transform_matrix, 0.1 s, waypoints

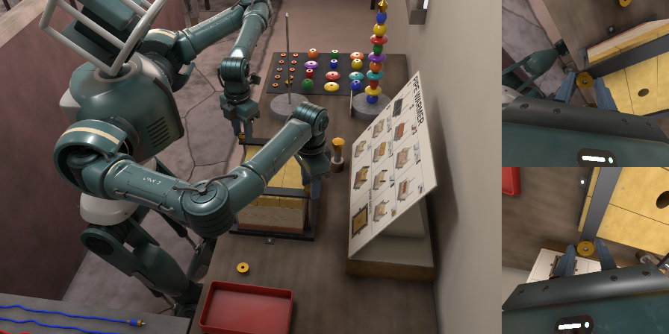R 501 -84 162, 0 0 -100, -50 86 0, 39. L 294 103 162, 1 -1 -100, 80 -60 1, 38. Base. Camera 572 -861 955, -20 71 -68, 98 19 -9
right matrix: -0.865 -0.502 0.002 0.501 -0.502 0.865 0.004 -0.084 -0.003 0.003 -1.000 0.162; gripper: 0.039
left matrix: 0.597 0.802 0.009 0.294 0.802 -0.597 -0.006 0.103 0.001 0.011 -1.000 0.162; gripper: 0.038
base: 0.000 0.000 0.000

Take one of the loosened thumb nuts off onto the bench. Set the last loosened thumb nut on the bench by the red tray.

right matrix: -0.999 -0.046 0.003 0.501 -0.046 0.999 0.003 -0.084 -0.003 0.003 -1.000 0.162
left matrix: 0.900 0.436 0.008 0.293 0.436 -0.900 -0.001 0.104 0.006 0.004 -1.000 0.162
